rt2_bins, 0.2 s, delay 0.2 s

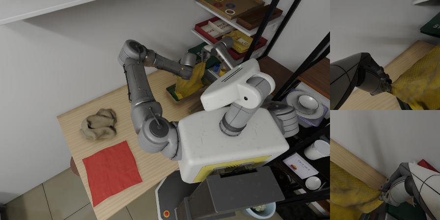R 789 -209 249, 5 2 -100, 91 41 5, 0, tips 17 43 135, 26 53 135, 7 52 136, -11 51 131. L 686 10 249, 5 1 -100, -94 -35 -5, 0, tips 17 -41 136, 25 -54 136, 7 -54 137, -11 -51 131. Base. Camera -163 246 1087, 55 -10 -83, -16 -99 2

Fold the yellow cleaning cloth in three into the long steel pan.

0 133 130 120 128 128 128 254 128 128 128 128 128 128 128 128 128 128 128 128 132 130 121 128 128 128 255 128 128 128 128 128 128 128 128 128 128 128 128 128 128 128
